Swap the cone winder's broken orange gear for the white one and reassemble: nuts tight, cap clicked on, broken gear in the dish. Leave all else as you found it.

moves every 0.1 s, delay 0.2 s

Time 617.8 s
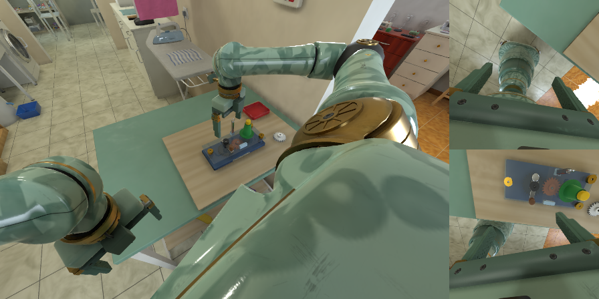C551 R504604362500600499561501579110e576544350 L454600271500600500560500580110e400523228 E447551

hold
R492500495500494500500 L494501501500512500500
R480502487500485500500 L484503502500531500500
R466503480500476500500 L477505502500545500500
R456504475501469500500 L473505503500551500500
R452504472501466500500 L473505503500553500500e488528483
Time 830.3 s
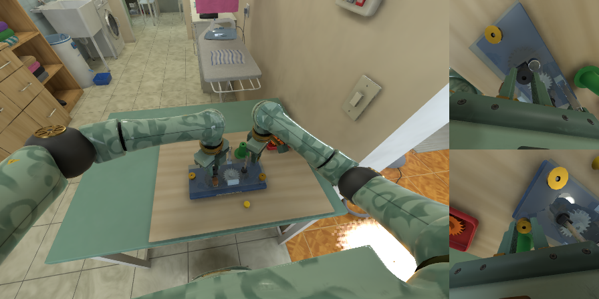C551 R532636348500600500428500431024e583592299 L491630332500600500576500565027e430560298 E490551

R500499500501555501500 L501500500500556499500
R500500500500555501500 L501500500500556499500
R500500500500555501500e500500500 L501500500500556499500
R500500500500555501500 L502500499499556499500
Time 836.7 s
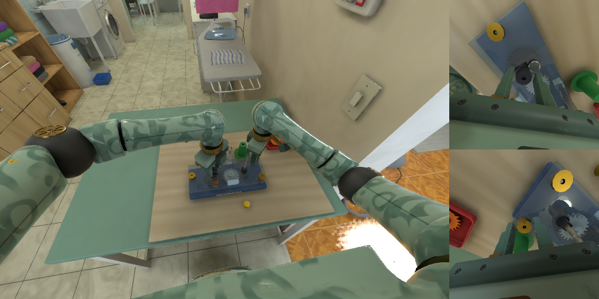C551 R531636349500600500446500416033e582592298 L491630332500600500558500581036e430560298 E490551

hold
hold
R500499500500508499500 L501499500500508500500
R500499500500528500500 L501499500500528500500
R500499500501545500500 L501500500500545500500
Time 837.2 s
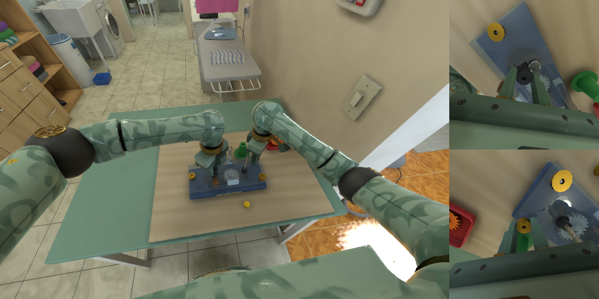C551 R531636348500600500447499415024e583592298 L491630331500600500558500581027e430560298 E490551

R500499499501551500500e500501499 L501500500499552499500
R500499499500552500500 L501500500499553499500
R500499499500553500500 L501500500500553499500
R500499499500553501500 L501500500500554499500
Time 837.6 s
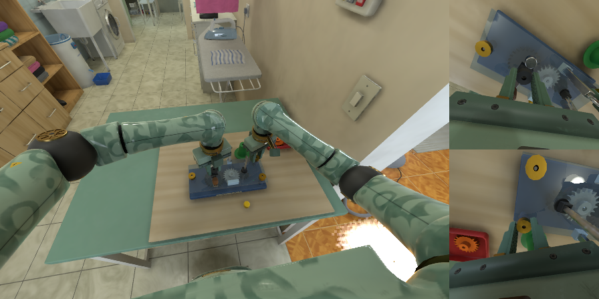C551 R531636348500600500407500463024e583592298 L492630332500600500595500531027e430563297 E490551

R500499499500553501500e500500499 L501500499500554499500
R499499499500553501500 L502500499500553499500
R499499499500553501500 L502500499499553499500
R499499499500553501500 L502500499499554499500
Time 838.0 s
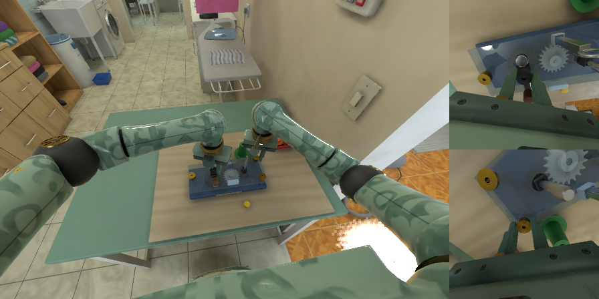C551 R532636348501600500407501538024e583592299 L492630332500600501590500457027e430566296 E490551

R499499499501552501500e500501499 L502500499499553499500
R499499499501553501500 L502500498499553499500
R499499499501553501500 L502500498499553499500
R499499500501553501500 L502500498498554499500
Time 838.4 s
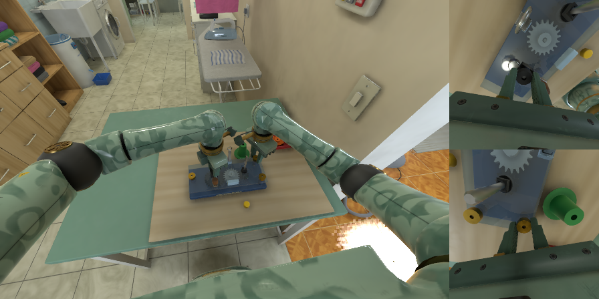C551 R532636348501600499451501587024e583591299 L492630332500600501544501410027e430568295 E490551

R499499500501553501500e500502499 L502500498498553499500
R499499500501549501500 L502500498498548499500
R499499500501539501500 L501500498499535499500
R499499500501530501500 L501500498499524499500
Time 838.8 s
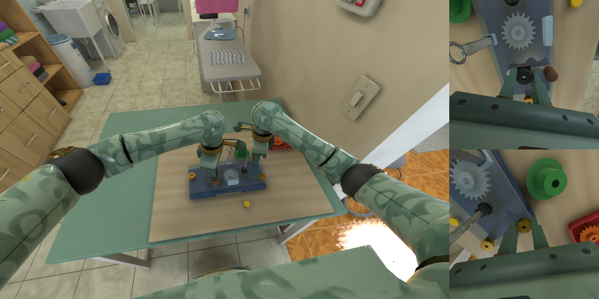C551 R532636348501600499534501594024e583591299 L492630332500600501462501408027e430570294 E490551

R499499500501527501500 L501500498499519500500
R499499500501526501500 L501500498499518500500
R499499500501526501500 L501500498499518500500
R499499500501526501500 L501500498498519500500
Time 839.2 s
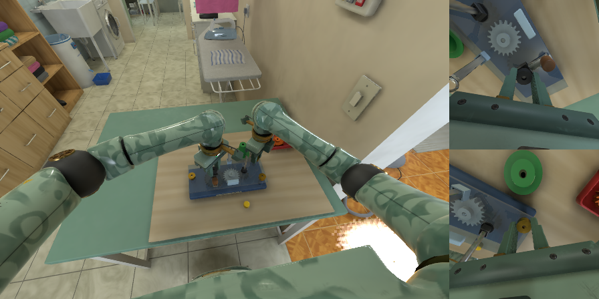C551 R532636348500600499571500570024e584591299 L492630332500600501433501426027e430571294 E490551

R499499500501527501500e498502499 L501500498499519500500
R499499500500525501500 L501500498499517500500
R499499500500519500500 L500500499500510500500
R500500500500513500500
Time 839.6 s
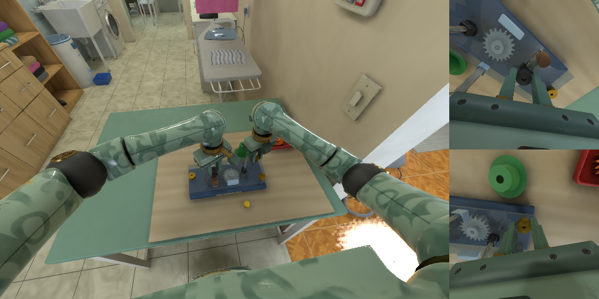C551 R531636348500600500591500541025e584591299 L492630331500600500417500445027e431572293 E490551

R500500499500510500500
R500500499500509500500
R500500499500509500500
R499500499500512500500
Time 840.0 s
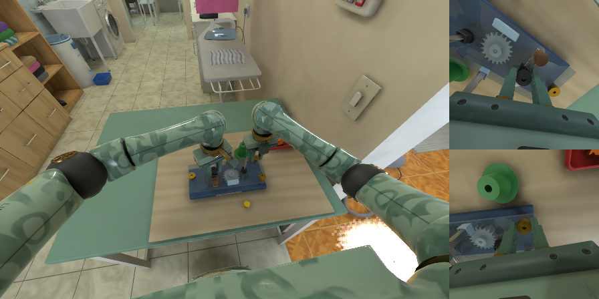C551 R531636349500600500597500523024e584591299 L492630331500600500414500449026e431572293 E490551

R499500500500518500500
R499499500500520500500 L500500500500501499500
R500499499500513501500
R499499499500506501500
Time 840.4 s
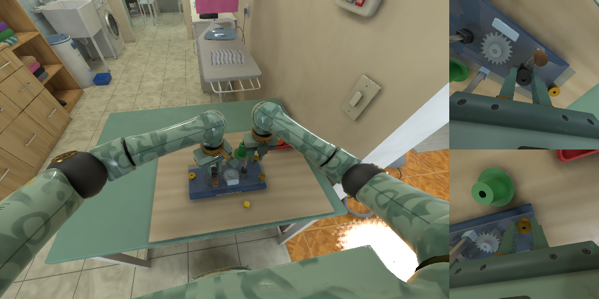C551 R531636349500600500600500504024e584590300 L492630331499600500414499449026e431572294 E490551

hold
hold
L500500500500507500500
L500500500500513499500
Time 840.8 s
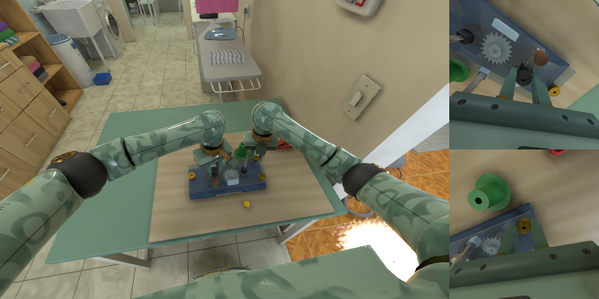C551 R531636348500600500600500497024e584590300 L492630331500600500414500449026e431572293 E490551

L500500500500516499500
L500500499500517500500
L501500499500518500500
L501500499500518500500
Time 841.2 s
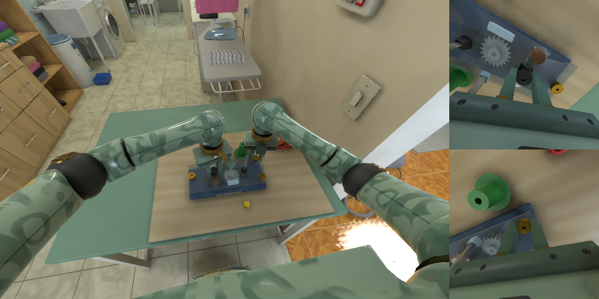C551 R531636348500600500600500497024e584590300 L492630331500600499408500461026e431572293 E490551

L501500500500513500500
hold
L501500500
hold
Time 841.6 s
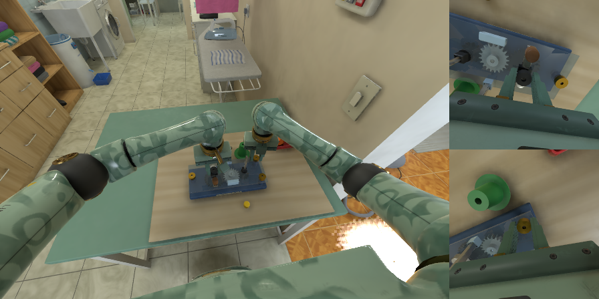C551 R532636348500600500600500496024e584590300 L492630331500600499402499481027e431573293 E490551

R499499500500500500522 L501500500500502500533
hold
hold
hold
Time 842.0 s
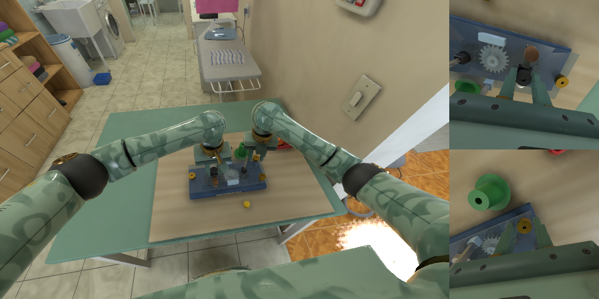C551 R531636348500600500600500496046e584590300 L492630331500600499402500482057e431573293 E490551

R500498499500499500500 L500497499500499500500
R500490500500495500500 L498488499500496500500
R499483501500488500500 L494477499501490500500
R496482505500474500500e494495507 L482472496501475500500
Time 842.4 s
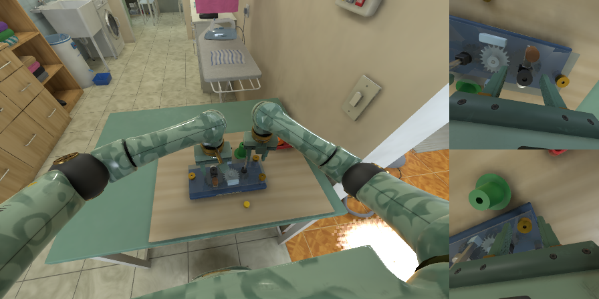C551 R531635348500600500600500499046e585590300 L492629331500600499402499480060e431572293 E490551

R493487509500460500500 L468472492500461500500
R489492513500454499500 L458476489500454500500
R488495514500453499500 L455479488499453501500
R488496514500452499500e479499507 L454482488499452501500
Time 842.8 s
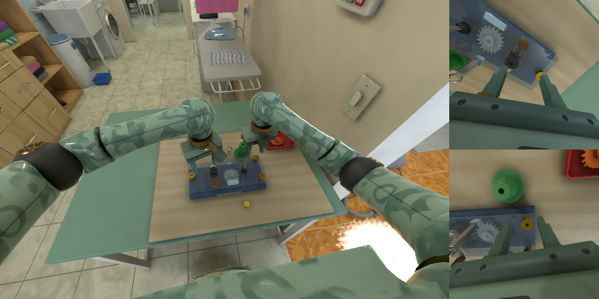C551 R529629352500600500588500547046e581588303 L480617328500600501422501437060e417563293 E490551

R489497515500452500500 L454483488499453501500
R489498515500453500500 L455485487500454500500
R489498514501453500500 L457487488500457500500
R489499513501455500500 L465490490499465501500
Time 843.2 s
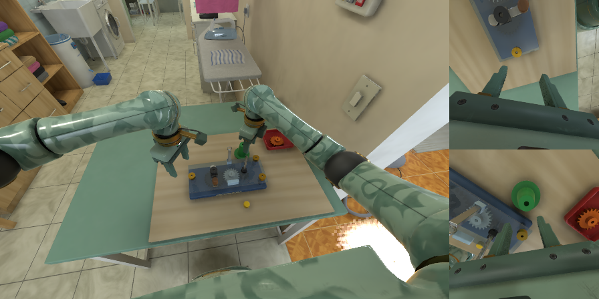C551 R524628358500600499538501592046e572586307 L462610323500600501478501402060e399554287 E490551

R490499512501461500500 L476493493499475501500
R494500508501476500500 L487496496499487500500
R499499503501490500500
hold
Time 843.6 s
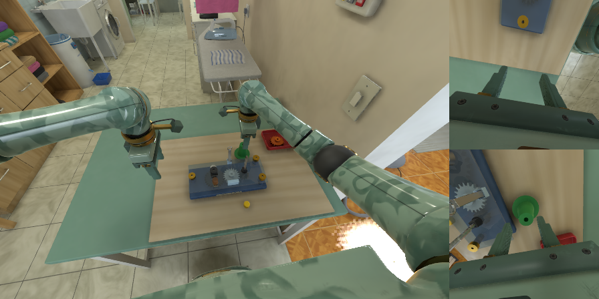C551 R520628363500600500487500599046e567584309 L451607320500600500516500401060e390549281 E490551

hold
R500510499500501500500
R499520500
R499522500
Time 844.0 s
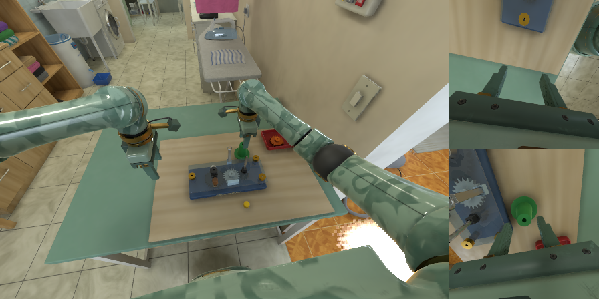C551 R520629363500600500485500599046e566585309 L451607320500600500516500401060e390549281 E490551

R500516500
R500509499
hold
hold
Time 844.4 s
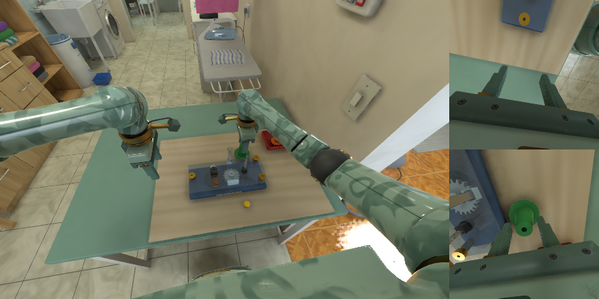C551 R520636363500600500485500599046e565587307 L451607320500600500516500401060e390549281 E490551

hold
R501500500500500500481
hold
hold
hold
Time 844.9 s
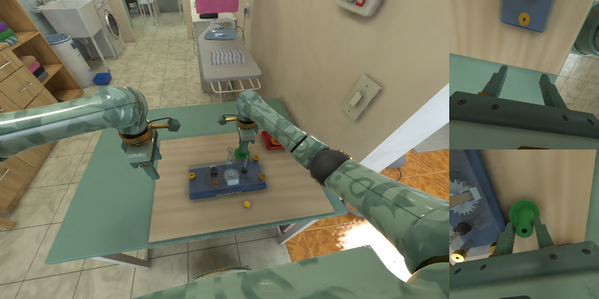C551 R520637363500600500485500599032e565587307 L451607320500600500516500401060e390549281 E490551

R500493499
R500481499500500500494
R500467498
R500457495
R500452490
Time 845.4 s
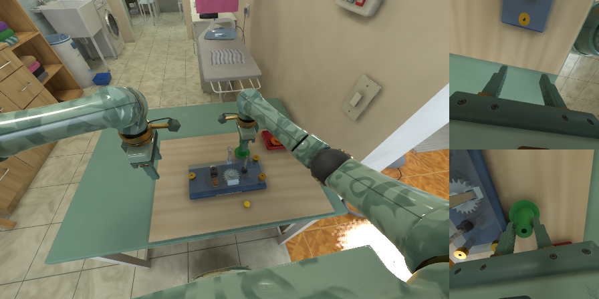C551 R520633363500600500485500599032e566586308 L451607320500600500516500401060e390549281 E490551

R500452486
R499454481500500500500e522468514
R499456475e527460515 Le501503500
R499460469e528461511
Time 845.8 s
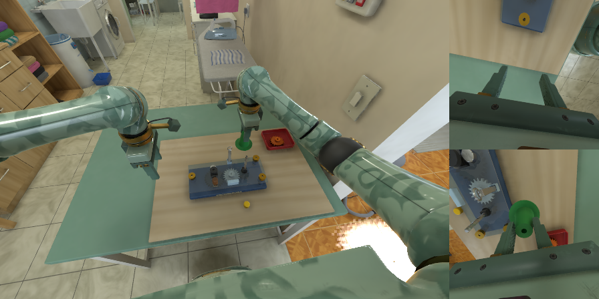C551 R519612359500600500485500599031e573576313 L451607320500600500516500401060e390549281 E490551

R500465463e522466508
R499473461e518474504
R499483461e514483501
R500497469
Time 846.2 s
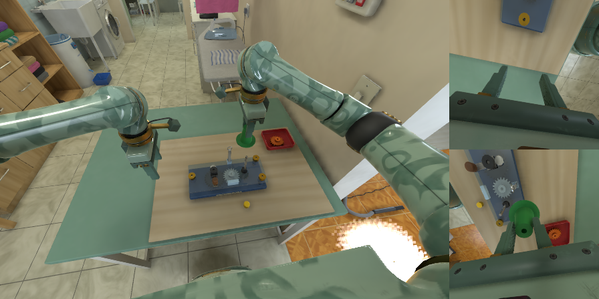C551 R519597346500600501485499599031e583562316 L451607320500600500516500401060e390550281 E490551

R500509482
R500513493
R499508498
hold
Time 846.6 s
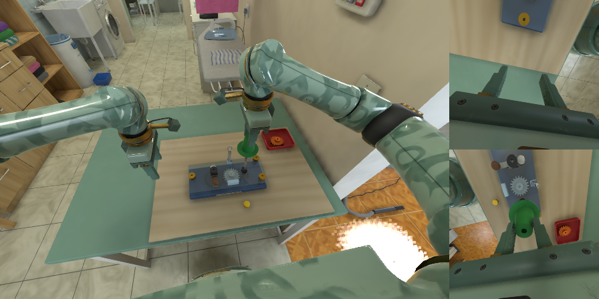C551 R519597336500600500485500599031e586562315 L451607320500600500516500401060e390550281 E490551

R500499499
hold
R501500500
R501503500
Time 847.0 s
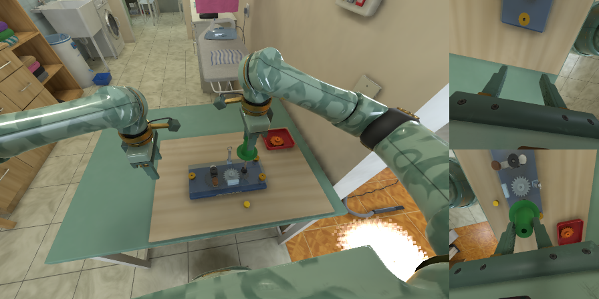C551 R519598336500600500485500599031e586563315 L451607320500600500516500401060e390550281 E490551

R501505500
R500506499
R500505499500500499500
R500505499
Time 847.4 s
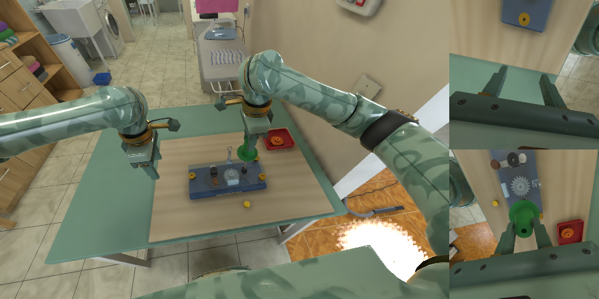C551 R519600336500600500485500599031e586564315 L451607320500600500516500401060e390550281 E490551

R500505500
R500505500
R500505500
R500505499
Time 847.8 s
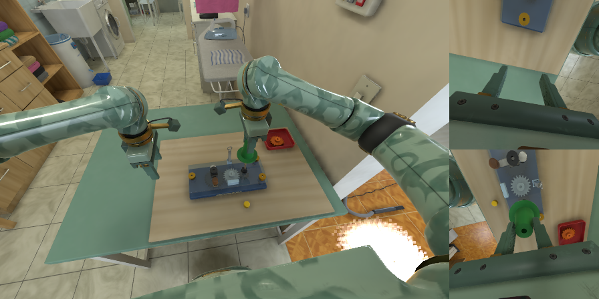C551 R519602336501600500485500599031e586566314 L451607320500600500516500401060e390550281 E490551

R500505499
R500505499
R500505500
R500505499
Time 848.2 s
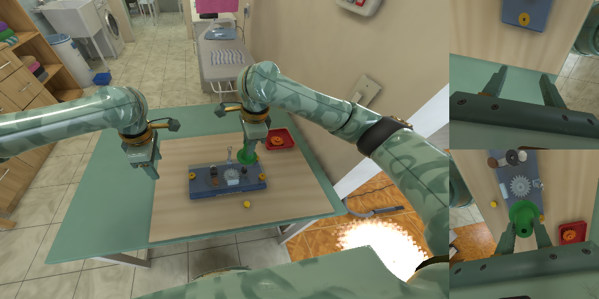C551 R519604336501600500485500599031e586567314 L451607320500600500516500401060e390550281 E490551

R500506499
R500506500
R500505500e499508496
R500505499
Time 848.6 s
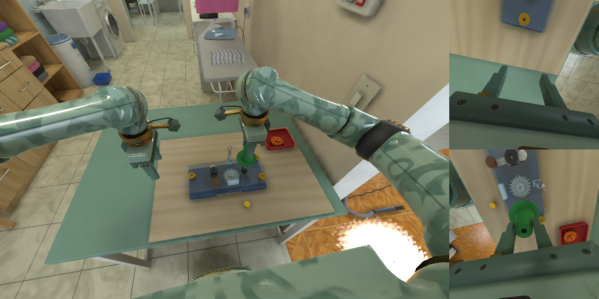C551 R519607336501600500485500599031e586570313 L451607320500600500516500401060e390550281 E490551

R500505499
R500505500
R500505500
R500505499
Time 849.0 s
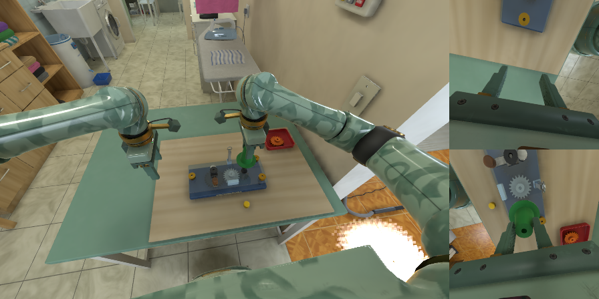C551 R519610336501600500485500599031e585572312 L451608320500600500516500401060e390550281 E490551

R500505499
R500505499
R500505499
R500505499
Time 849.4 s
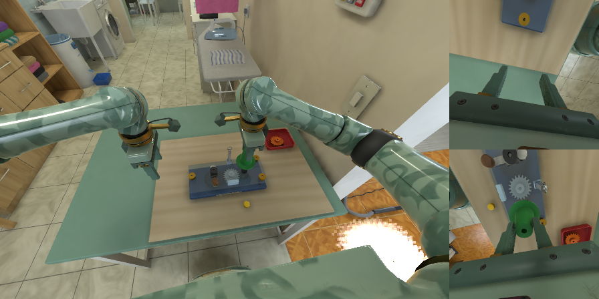C551 R519612336501600500485500599031e585574311 L451608320500600500516500401060e390550281 E490551

R500505499
R500505499
R500506499
R500506499
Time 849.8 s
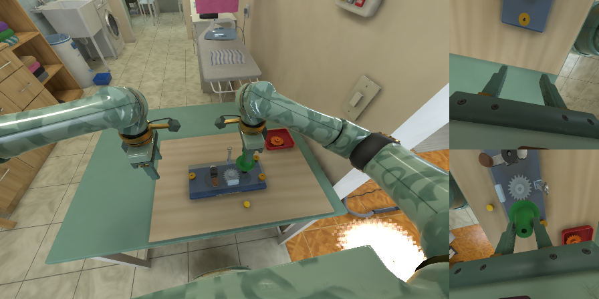C551 R519615336501600500485500599031e585576310 L451608320500600500516500401060e390550281 E490551

R500505499
R500505499
R500505499
R500505499
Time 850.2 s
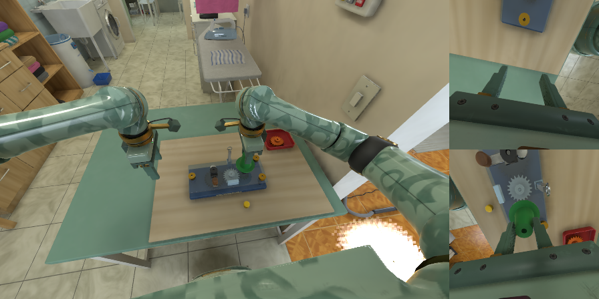C551 R519617336501600500485500599031e584578309 L451608320500600500516500401060e390550281 E490551

R500505499
R500505499
R500505499
R500506499
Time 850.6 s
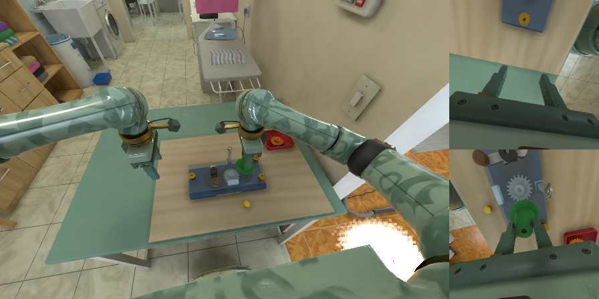C551 R519619336501600500485500599031e584579308 L451608320500600500516500401060e390550281 E490551

R500506499
R500505499e499508496
R500503499
hold
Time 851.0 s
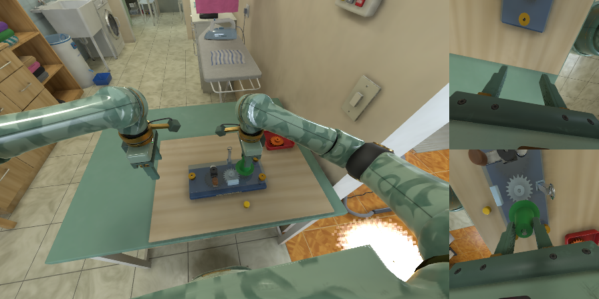C551 R519622336501600500485500599031e584581307 L451608320500600500516500401060e390550281 E490551

hold
R500499500
hold
hold
hold
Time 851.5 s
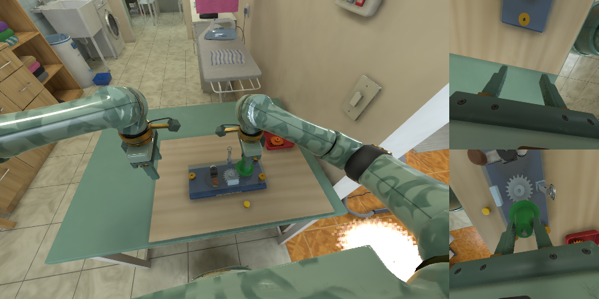C551 R519622336501600500485500599031e584582307 L451607320500600500516500401060e390550281 E490551

R500500499500500500510
R500500499500500500509
R500499499
R500489499
R501476499
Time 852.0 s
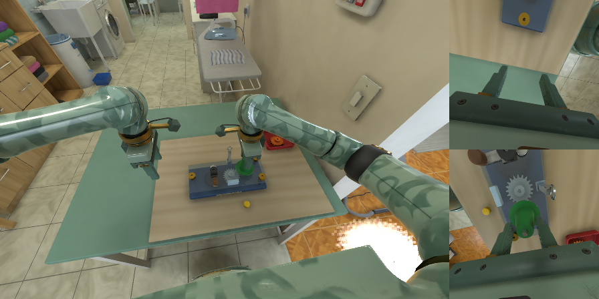C551 R519622336501600500485500599040e584582307 L451607320500600500516500401060e390550281 E490551

R501474489
R502481475
R502498463e512500495
R502517457e511515487
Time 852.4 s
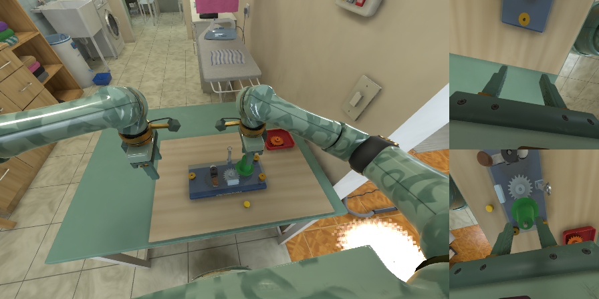C551 R519614333501600500485500599040e587575310 L451607320500600500516500401060e390550281 E490551

R502533457e509526480
R502540461e507531475
R502544470
R501547478
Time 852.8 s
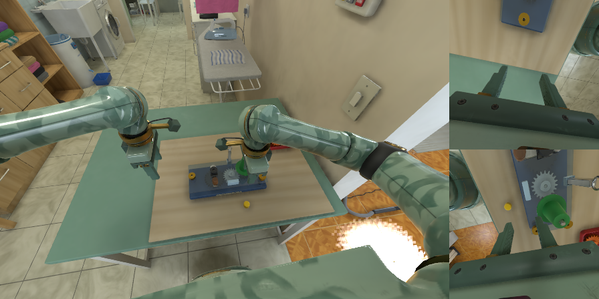C551 R520622316501600500485500599040e590584302 L451607320500600500516500401060e390550281 E490551

R501542487
R500532494 L500500500
R500519498
hold
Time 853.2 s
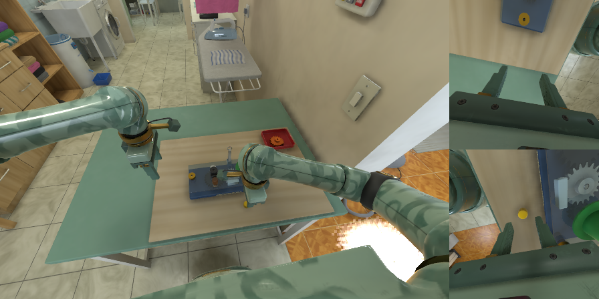C551 R521640308501600500485500599040e591595292 L451607320500600500516500401060e390550281 E490551

hold
hold
R500508500
R500515500500500501500e499509490
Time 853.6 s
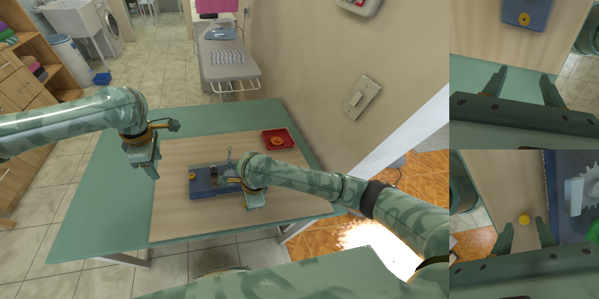C551 R521644308501600500485500599040e591595291 L451608320500600500516500401060e390550281 E490551

R500516500e499510489
R500513500
R500507500
hold
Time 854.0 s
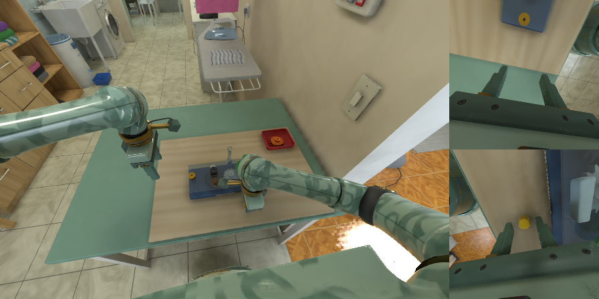C551 R521648308500600500485500599040e590598288 L451607320500600500516500401060e390550281 E490551

R500500499
hold
R500500499500500500460
R500499500
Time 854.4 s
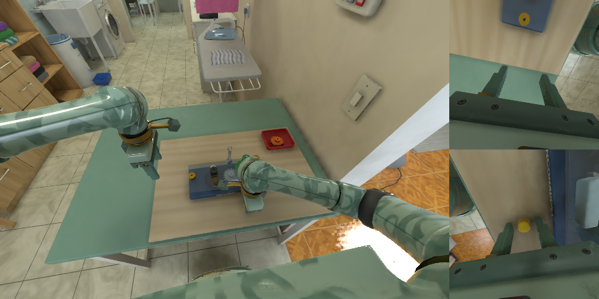C551 R521650308500600500485500599040e590599287 L451607320500600500516500401060e390550281 E490551

hold
hold
R500497500
R500485500
